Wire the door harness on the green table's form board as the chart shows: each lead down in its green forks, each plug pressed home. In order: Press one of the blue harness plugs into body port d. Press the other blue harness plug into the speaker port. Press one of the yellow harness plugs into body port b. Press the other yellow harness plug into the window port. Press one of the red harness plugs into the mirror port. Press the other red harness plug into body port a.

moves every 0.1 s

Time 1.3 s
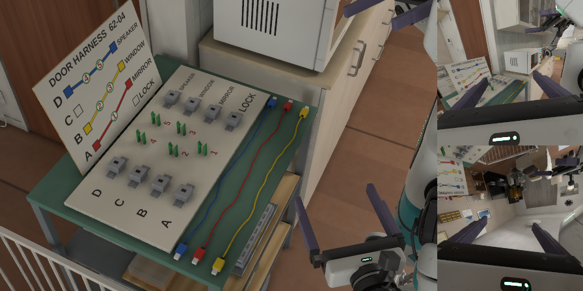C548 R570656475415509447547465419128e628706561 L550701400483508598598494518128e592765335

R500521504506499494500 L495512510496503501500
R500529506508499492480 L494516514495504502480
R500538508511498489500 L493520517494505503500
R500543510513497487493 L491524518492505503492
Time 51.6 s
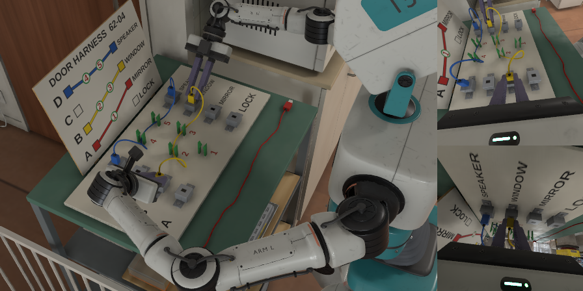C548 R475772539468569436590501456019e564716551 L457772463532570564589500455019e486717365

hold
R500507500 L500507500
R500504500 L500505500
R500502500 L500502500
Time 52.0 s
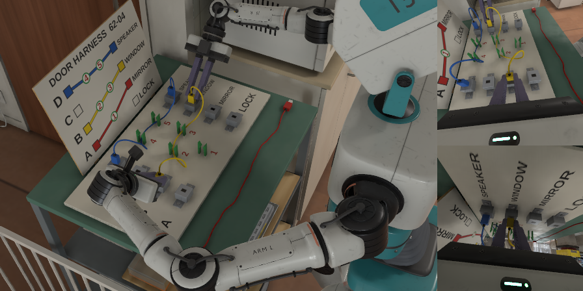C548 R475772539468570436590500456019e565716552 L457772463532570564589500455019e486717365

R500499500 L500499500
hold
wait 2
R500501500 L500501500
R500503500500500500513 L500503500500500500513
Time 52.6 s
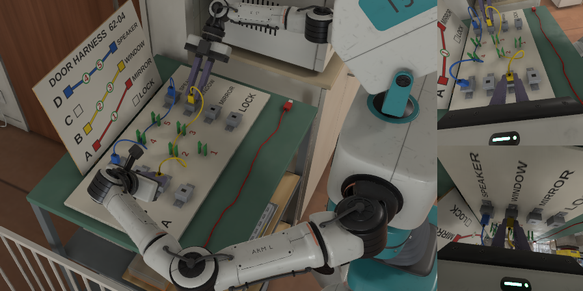C548 R475772539468570436590500456019e565716552 L457772463532571563589500455019e486717365

R500504500 L500504500
hold
hold
hold
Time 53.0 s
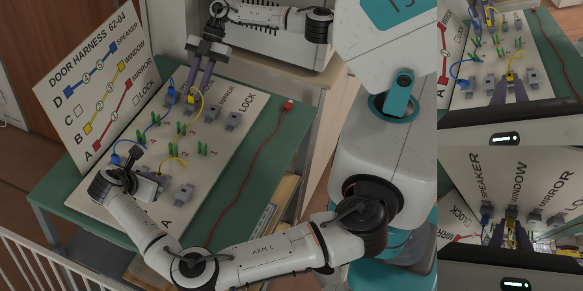C548 R475772539468570436590500456032e565716552 L457772463532571563589500455019e486717365

R499501500
hold
hold
R500499500
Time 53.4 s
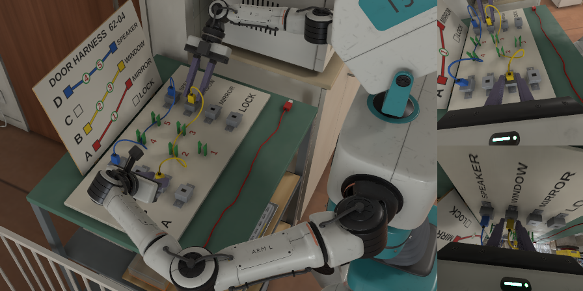C548 R475773539469570436590500456032e565716551 L457773463532571563589500455032e486717365

R501498502502500499500 L499498499498500501500
R502496504504500498500 L498495497496500502500
R504492507507500496500 L497492494493500503500
R506489509510500495500 L496490491490500505500
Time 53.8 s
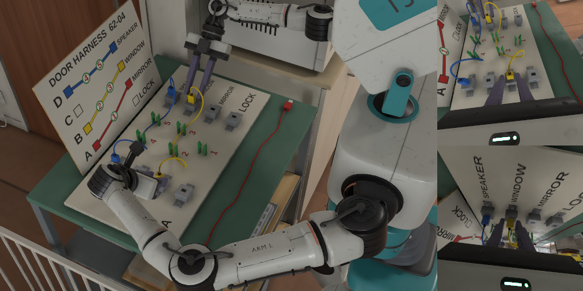C548 R476771540471575441590500456032e565713552 L456771461530575559590500456032e486714365

R507487511513500494500 L496487489487501507500e497474503
R508488512515500493500 L495487487485500508500
R509489512516501493500 L496489486485500509500
R511491511516501493500 L497492485485500509500
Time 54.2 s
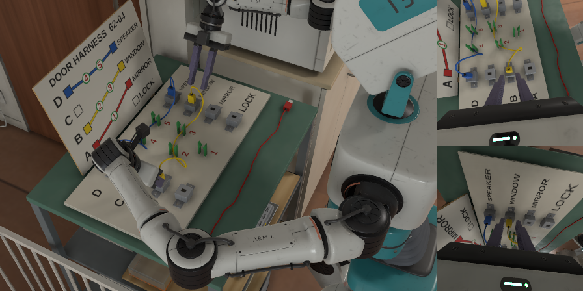C548 R479766545477587456589501455032e567705555 L454766457521587544589500455032e484703367

R512494511517500493500e501477501 L498494484485499509500
R512495510517500493500e501479500 L499495485485499510500
R511496509517501493500 L499496485485500510500
R512496509517501493500 L500496485484500510500
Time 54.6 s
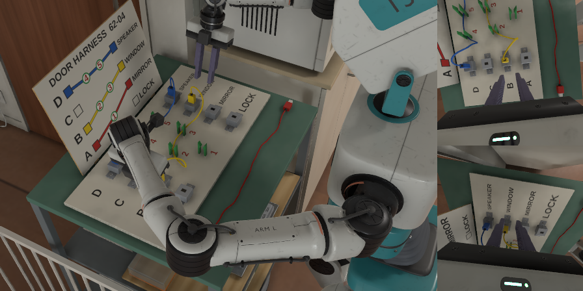C548 R484763549487597480589503455032e568696555 L454763450507597523590504456032e484695369

R514496508516500493500 L501497484484499509500
R516495505516500493500 L502496482485499509500
R520496500516500493500 L507498480486499508500
R524497494516499492500 L511500478486498506500
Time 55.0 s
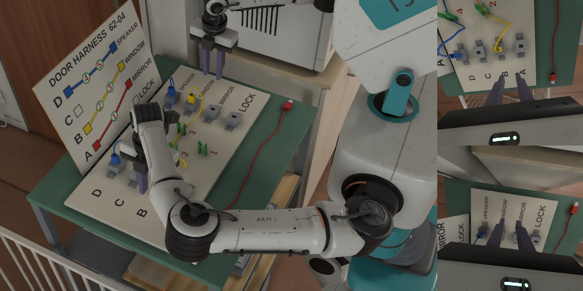C548 R492761552498600508589506456032e568690554 L455762441492600497590506456032e485690372

R529498489516499491500 L515501476486498505500
R533499485516499491500 L519503474486498505500
R535499482515499491500 L521504472487498504500
R535499481515499490500e493488491 L522504472487498503500
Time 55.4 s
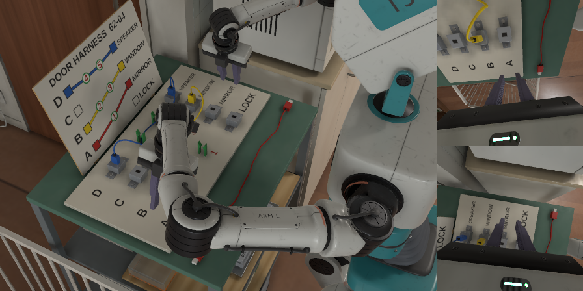C548 R506760546510594532591505459032e568686553 L463763430485596477590504458032e485687372

R535499481515499490500 L521505472486497503500
R534498481514499490500 L521504473487497503500
R530498484512499491500e486489484 L519503477489498503500
R525499486510500492500e486486482 L516502480490498503500
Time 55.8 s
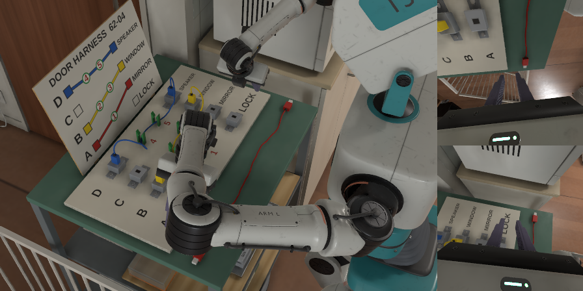C548 R520760538520583552592502461032e563681547 L472764419481589459592501460032e485686373

R518499490508500494500e489491486 L511502486493499502500e501494506
R512499494505500496500 L507502491495499500500e501492505
R506499497 L504500496
hold
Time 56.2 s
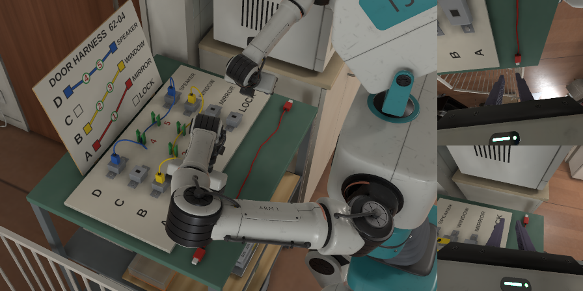C548 R526759535525577559592500462032e560678543 L476765414480585452592500462032e485684375

L500500500500500500500
R500500500500500500500
B499500499
B490500492
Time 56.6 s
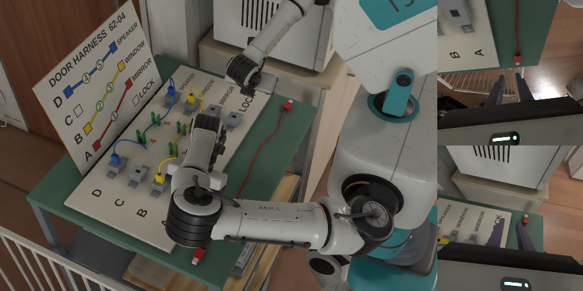C548 R527759535525577559592500461032e560678543 L476765414480585452592500461032e486684375

B477500481
B468501474
R503499500 L502499500 B470501476
B483500487
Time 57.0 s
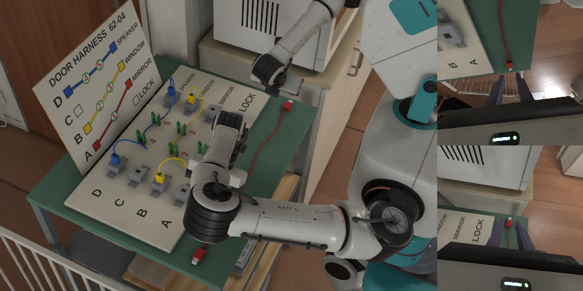C548 R546759534529577557589500455032e578678540 L486765417477585453589500455032e492684378

R498501500
hold
hold
hold
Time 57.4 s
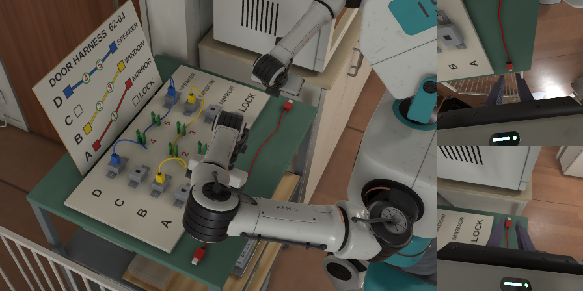C548 R545759534529577557589500455032e579678540 L486765417477585453589500455032e493684378

R500500500
hold
hold
hold
R501506502 L500504499498500501500
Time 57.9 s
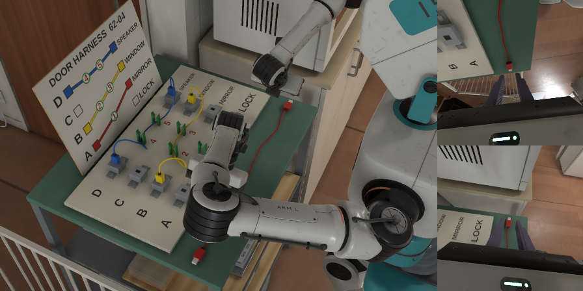C548 R545759534529577557589500455032e579678540 L486765417477585453589500455032e493684378

R502513505501500499500 L499509497496500502500
R504524509503500499500 L497516495493500504500
R505533511504500499500 L497521493491500505500
R506535511504499498500 L497523492490500505500
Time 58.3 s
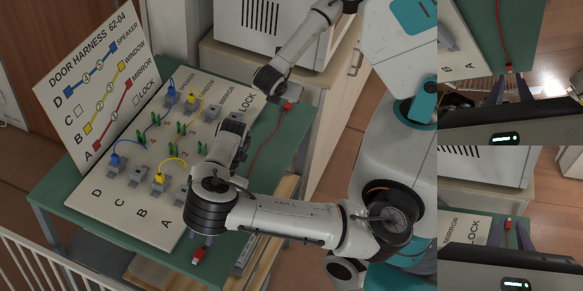C548 R546767537530575559589500455032e577684540 L485770415473580446590500455032e492688384

R505532509503499498500 L498522494491500504500
R502525505502500499500 L499519497494501503500
R501517502501500500500 L499515498497501502500
R500510500 L499510499499500501500
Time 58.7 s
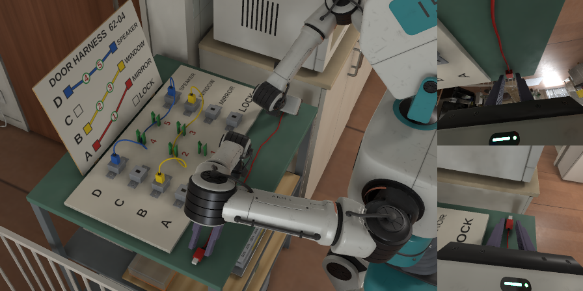C548 R548780541532571563589500455032e574691539 L484780413469571437589500455032e492694392

R500506500 L500506500499500501500
R500503500501500500500
L500501500
hold
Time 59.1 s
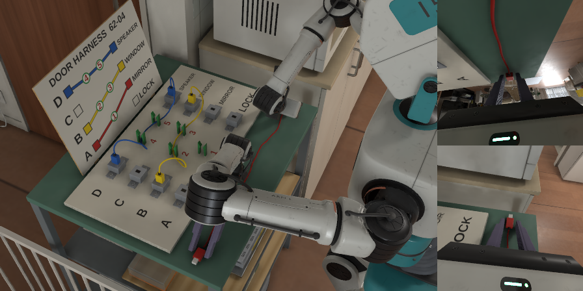C548 R548782540532571563589500455032e573692539 L484781413468570437589500455032e492695393

R500499500500500500468 L500500500500500500468
hold
R500500500
hold
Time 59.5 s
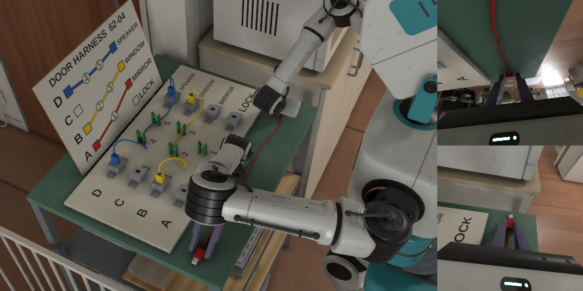C548 R548782541532570563589500455019e573692539 L484782413468570437589500455032e492695393

hold
hold
hold
hold
R500494500 L500494500
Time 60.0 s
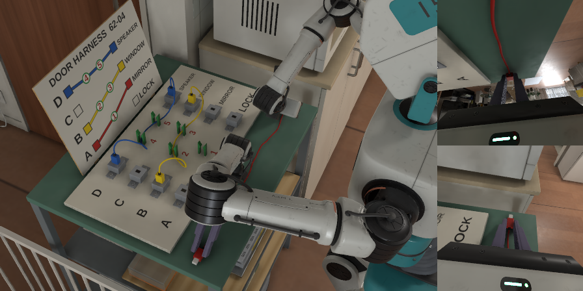C548 R548782540532570563589500455019e573692539 L484781413468570437589500455019e492695393

R499486501 L500486500
R496476502499499501500 L499476500501499500500
R492469505 L497470500502498500500e502479491
R484465509498498501500 L494466501503497502500e505469493
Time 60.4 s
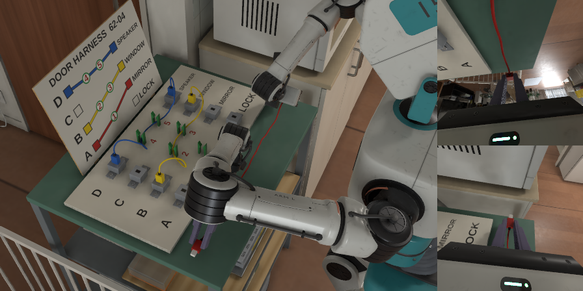C548 R545770542530572563590500457019e576686540 L483770413469572438590502457019e493689390

R475465512498496502500 L492465502504496503500e506470492
R466471517498494503500 L490471504505495504500e505478491
R458479520497493503500 L488479505506494505500
R452487522496492504500 L486487507507493506500
